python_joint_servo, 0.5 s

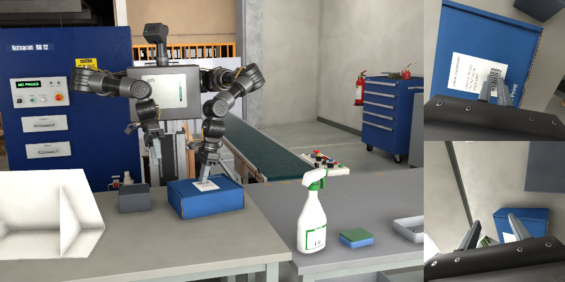R joints 99 14 -103 97 -66 -26 68, 635 -58 250, 56 13 -82, -80 -18 -58, 60. L joints 98 18 -121 86 -48 11 -96, 585 117 138, 6 -24 -97, -97 -22 0, 13. Torso joints 699. Base. Camera 1981 -54 626, -96 15 -23, 16 99 -3
right.servo_j([1.727, 0.241, -1.791, 1.686, -1.151, -0.446, 1.187])
right.gripper.move(0.060)
left.servo_j([1.702, 0.317, -2.112, 1.508, -0.829, 0.184, -1.679])
left.gripper.move(0.013)
torso.move(0.699)
base.move(0.000, 0.000, 0.000)

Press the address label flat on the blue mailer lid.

right.servo_j([1.729, 0.240, -1.791, 1.689, -1.153, -0.447, 1.191])
left.servo_j([1.750, 0.352, -2.093, 1.588, -0.861, 0.186, -1.646])
